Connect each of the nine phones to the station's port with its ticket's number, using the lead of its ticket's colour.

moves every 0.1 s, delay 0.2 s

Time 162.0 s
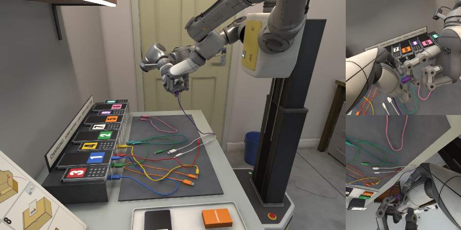C525 R503570464526509404536591518000t518541622i519560624m507549568r489546560e515556585 L504571460494596526597500525012t516470622i518429624m507453580r489457571e570475391

R502497502501500520500t502523488
R502498501501500512500t502523488
R501498501t502523488
Rt502523488
Rt502523488
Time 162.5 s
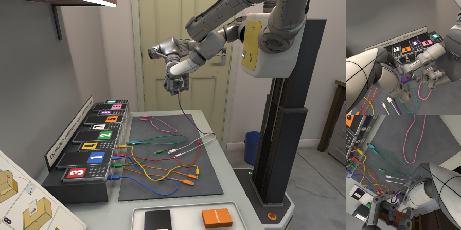C525 R503570464521520404496598519000t518541622i519560624m507549568r489546560e511547590 L504571460494596526597500525012t516470622i518429624m507453580r489457571e570475391

Rt502523488
Rt502523488
Rt502523488
Rt502523488 L501499502
Rt502523488
Rt502523488
Rt502523488
Rt502524488
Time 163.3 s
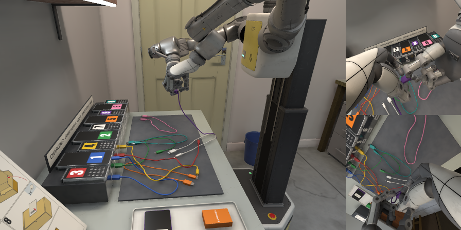C525 R503570464521520404495598520000t518541622i519560624m507549568r489546560e511546590 L504571460494596526597500525012t516470622i518429624m507453580r489457571e570475392

Rt502524488 Lt500498500i500502500
Rt502523488 Lt501495500i501506500
Rt502523488 Lt501495500
Rt502524488 Lt501495500i501506500
Rt502524488 Lt501495500i500501500
Rt502524488 Lt501495500i500500499
Rt502523488 Lt500493498i501509496m500500499r500500499
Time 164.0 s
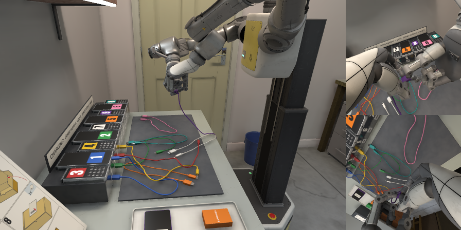C525 R503570464521520404495598520000t518541622i519560624m507549568r489546560e511546590 L504571460494596526597500525004t517464623i519435625m507453580r489457571e570475391

Rt501523488 Lt501485494i503519491m500500497r500500497
Rt501524488 Lt502478489i505525485m500500496
Rt501524488 Lt502477489i505523486m500500496r500500497
Rt501524488 Lt502477489i505524486m500500497r500500497
Rt501524488 Lt502477489m500500497r500500497
